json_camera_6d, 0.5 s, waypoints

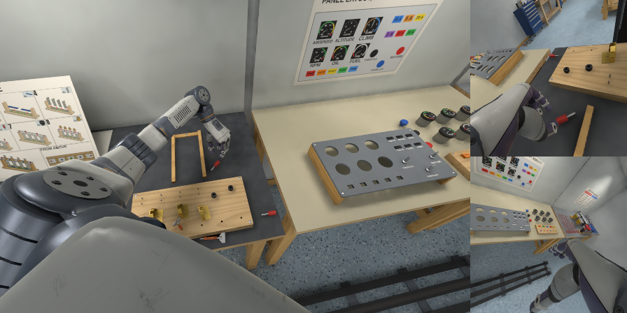R 580 130 79, 0 62 79, 56 -65 51, 96, tips 15 -12 123, 21 106 124, 4 106 125, -13 107 122, -28 104 102. L -71 -12 816, -10 74 66, -86 -40 32, 11, tips 16 -29 124, 16 -65 125, 6 -43 74, -10 -40 66, -22 -39 60. Base. Camera 699, 0 -62 -79
{"right": {"position": [0.580, 0.130, 0.079], "rotation": [-0.829, -0.440, 0.345, 0.559, -0.653, 0.511], "gripper": 0.096, "thumb": [0.015, -0.012, 0.123], "index": [0.021, 0.106, 0.124], "middle": [0.004, 0.106, 0.125], "ring": [-0.013, 0.107, 0.122], "little": [-0.028, 0.104, 0.102]}, "left": {"position": [-0.071, -0.012, 0.816], "rotation": [-0.503, 0.536, -0.678, -0.858, -0.402, 0.319], "gripper": 0.011, "thumb": [0.016, -0.029, 0.124], "index": [0.016, -0.065, 0.125], "middle": [0.006, -0.043, 0.074], "ring": [-0.010, -0.040, 0.066], "little": [-0.022, -0.039, 0.060]}, "base": [0.000, 0.000, 0.000]}

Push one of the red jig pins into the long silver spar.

{"right": {"position": [0.579, 0.130, 0.079], "rotation": [-0.830, -0.439, 0.345, 0.558, -0.654, 0.511], "gripper": 0.096, "thumb": [0.015, -0.012, 0.123], "index": [0.021, 0.106, 0.124], "middle": [0.004, 0.106, 0.125], "ring": [-0.013, 0.107, 0.122], "little": [-0.028, 0.104, 0.102]}, "left": {"position": [-0.070, -0.003, 0.825], "rotation": [-0.511, 0.534, -0.674, -0.854, -0.408, 0.323], "gripper": 0.013, "thumb": [0.015, -0.026, 0.124], "index": [0.015, -0.066, 0.125], "middle": [0.006, -0.044, 0.074], "ring": [-0.010, -0.041, 0.066], "little": [-0.021, -0.039, 0.060]}, "base": [0.000, 0.000, 0.000]}
